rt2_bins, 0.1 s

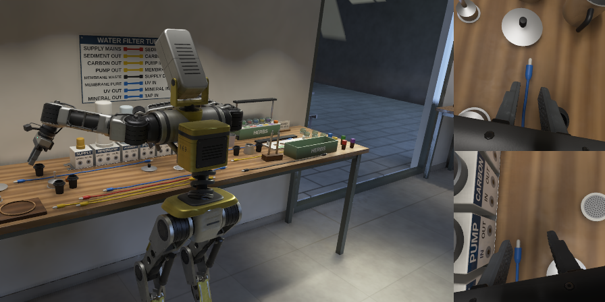R 494 -93 91, 9 -45 -89, -98 -22 1, 50. L 533 477 94, 6 50 -87, 99 -11 0, 27. Base. Camera -1235 821 727, 74 -59 -31, -61 -79 7

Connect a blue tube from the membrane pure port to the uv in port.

0 131 144 128 126 127 124 139 128 128 128 128 128 128 193 128 128 128
